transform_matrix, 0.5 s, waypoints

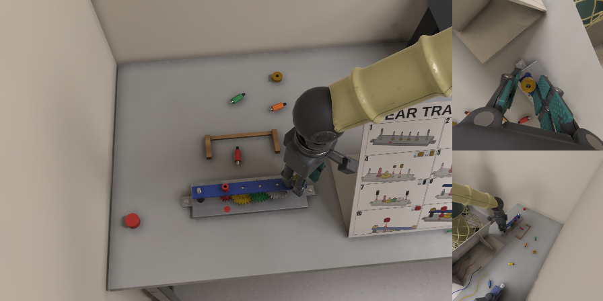R 654 -8 83, -1 -1 -100, -39 92 -1, 35. Camera 392 237 829, 44 -14 -89, -34 -94 -2
matrix: -0.922 -0.388 -0.011 0.654 -0.387 0.922 -0.013 -0.008 0.016 -0.008 -1.000 0.083; gripper: 0.035

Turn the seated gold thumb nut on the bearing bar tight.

matrix: -0.904 -0.427 -0.010 0.654 -0.427 0.904 -0.014 -0.007 0.015 -0.008 -1.000 0.082; gripper: 0.014
